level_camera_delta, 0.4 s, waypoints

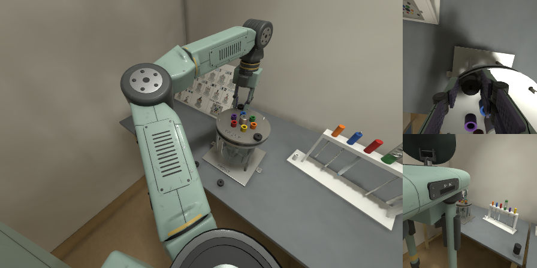R 161 345 518, 0 100 0, 85 0 -52, 33. Base. Head 22 45. Camera 1351, 0 70 71, 100 0 0

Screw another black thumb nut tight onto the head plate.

R500500500499397500500
